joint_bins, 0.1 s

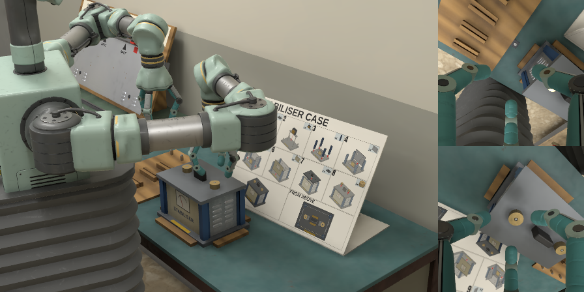R joints 90 14 -87 106 -127 113 120, 428 2 183, 0 0 -100, -41 91 0, 58, tips 0 -37 146, 32 18 146, -32 19 146. L joints 101 58 -88 135 -117 115 33, 349 249 234, 1 0 -100, 99 -12 1, 59, tips 0 38 147, 32 -19 146, -33 -18 147. Torso joints 383. Base. Camera -61 -1397 909, 30 86 -41, 94 -35 -3

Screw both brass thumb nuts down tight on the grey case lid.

134 137 127 128 133 128 111 107 128 128 128 128 128 128 128 128 128 128 128 128 128 128 128 128 107 128 128 128 128 128 128 128 128 128 128 128 128 128
